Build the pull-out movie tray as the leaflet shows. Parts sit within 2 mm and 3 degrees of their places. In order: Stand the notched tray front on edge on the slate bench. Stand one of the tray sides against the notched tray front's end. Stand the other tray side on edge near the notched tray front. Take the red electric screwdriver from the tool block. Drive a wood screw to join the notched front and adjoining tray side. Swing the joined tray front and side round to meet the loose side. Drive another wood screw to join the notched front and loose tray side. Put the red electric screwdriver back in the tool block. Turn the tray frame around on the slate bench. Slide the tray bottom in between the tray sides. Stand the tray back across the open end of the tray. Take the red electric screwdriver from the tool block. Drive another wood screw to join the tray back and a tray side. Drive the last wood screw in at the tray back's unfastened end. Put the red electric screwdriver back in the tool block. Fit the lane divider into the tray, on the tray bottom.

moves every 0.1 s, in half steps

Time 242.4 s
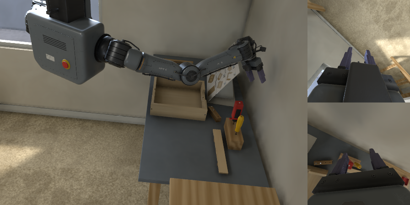C537 R653708581547587483544461419064e555683553 L406770718500600499418500443040e346673688

R470578467534556531500
R463576479529550532500
R462570491523544530500
R463560499519536527500
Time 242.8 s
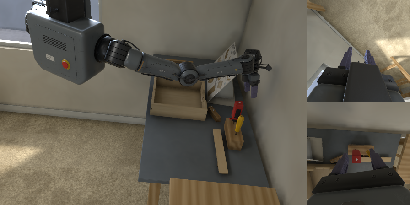C537 R646724576519598492513489402064e554686556 L406770718500600499418500443040e346673688

R463550502515528524500
R469538504510522520500
R476528505508516516500
R485518504506510509500
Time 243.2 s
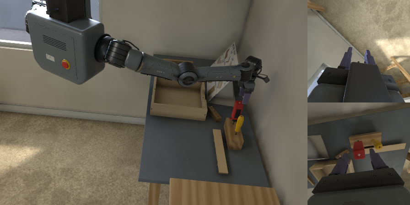C537 R639734577502600499497499400064e554687557 L406770718500600499418500443040e346673688

R494508501502504504500
hold
hold
hold
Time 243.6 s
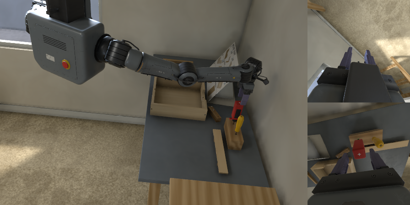C537 R638735577500600500495500400064e554687557 L406770718500600499418500443040e346673688

R500500500
R497508500
R496520499
R493536500500502500500
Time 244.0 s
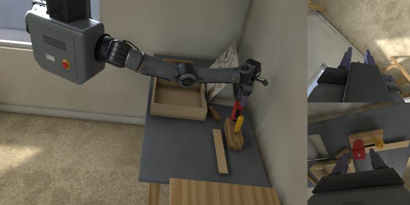C537 R638738577500600500495500400064e554688556 L406770718500600499418500443040e346673688

R493548500
R496556499
R500558500
R501556498
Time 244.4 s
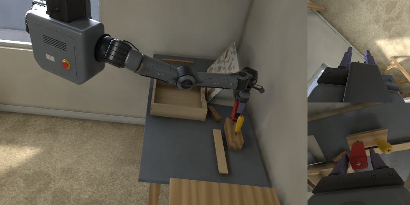C537 R637750577500600500494500400064e552691555 L406770718500600499418500443040e346673688

R500552500
R500538500
R500522500
R502510501
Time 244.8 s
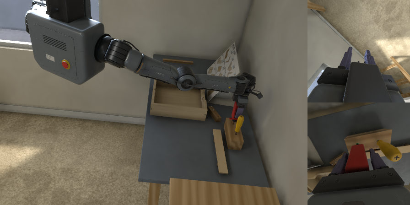C537 R637757577500600500494500400064e552692554 L406770718500600499418500443040e346673688

hold
hold
R500498500500500500460
R500500500500500500460
R500500500500500500460
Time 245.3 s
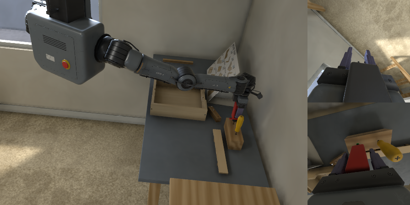C537 R637757577500600500494500400064e552691555 L406770718500600499418500443040e346673688

R500500500500500500460
R500500500500500500460
R500500500500500500490
R500500500500500500490
R500500500500500500490
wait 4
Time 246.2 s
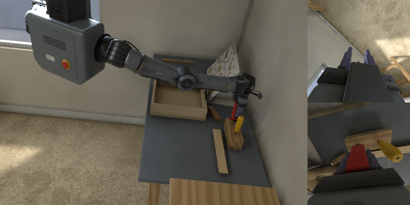C537 R637757577500600500494500400046e552691555 L406770718500600499418500443040e346673688

R500482500
R500464500e496506502
R501442498
R500426500
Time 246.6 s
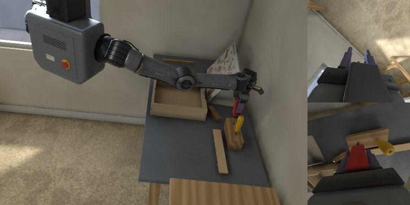C537 R637748577500600500494500400046e552692555 L406770718500600499418500443040e346673688

R503418500
R500422503500504500500
R489444524500520500500
R475470549502538501500
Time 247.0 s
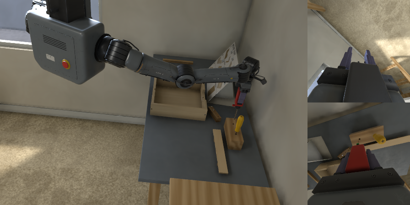C537 R635734580500600500483500401046e552691559 L406770718500600499418500443040e346673688

R462498574502558501500
R455514589502572501500
R452522596500578503500
R455520596499578502500
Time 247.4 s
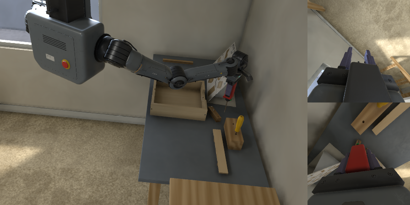C537 R625738600499600501434500425046e544701570 L406770718500600499418500443040e346673688

R455518592500574500500
R457516586502570501500
R469514564502552501500
R481508541500532500500
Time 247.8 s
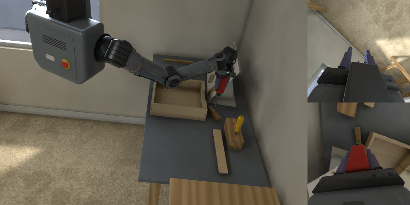C537 R617741616499600501408500461046e538706577 L406770718500600499418500443040e346673688

R492502517500516500500
R499498504
hold
hold
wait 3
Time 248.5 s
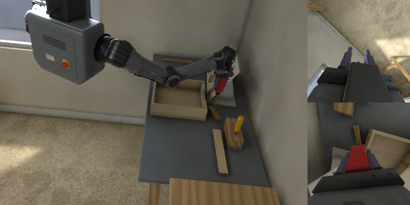C537 R616742617499600501406500465046e537706578 L406770718500600499418500443040e346673688

hold
R500504500
R500512500
R500520500502500501500
R502524501
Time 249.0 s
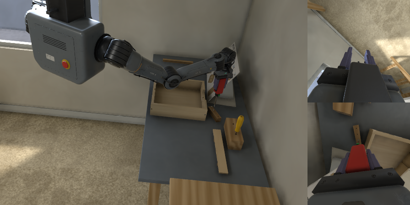C537 R616744617499600502406500465046e537707577 L406770718500600499418500443040e346673688

R502522501
R502516501
R502512501
R500510500
